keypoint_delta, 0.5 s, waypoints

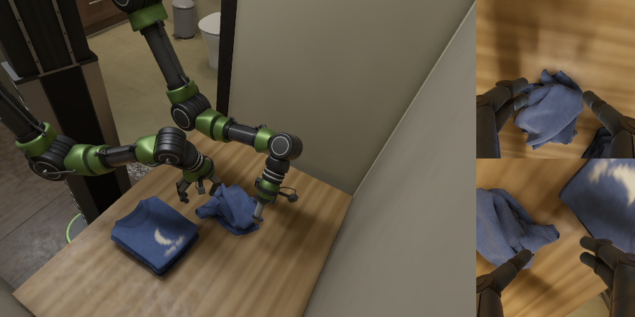R -52 770 555, 0 100 0, -96 0 -28, 63, tips 0 -40 145, 12 40 147, -12 40 147. L 150 792 527, 2 100 4, -48 4 -88, 70, tips 0 44 146, 12 -43 147, -12 -43 147. Base. Camera 903, 7 73 68, 100 -9 0

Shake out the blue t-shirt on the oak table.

R510566515507500491494501507t500498500i500501500m500501500 L502555507498496486496503498t500502500i500498500m500498500
